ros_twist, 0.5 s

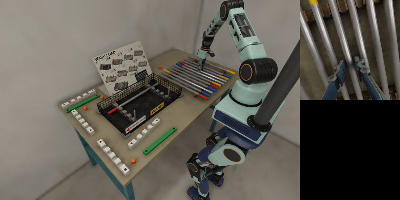R 478 -375 41, 0 0 -100, -1 100 0, 27. Base. Camera -90 765 752, 55 -53 -65, -70 -71 -1

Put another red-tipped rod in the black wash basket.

twist: {linear: {x: 0.000, y: 0.000, z: 0.000}, angular: {x: 0.00, y: 0.00, z: 0.00}}
gripper: {position: 0.000}
cmd_vel: {linear: {x: 0.000, y: 0.000}, angular: {z: 0.000}}
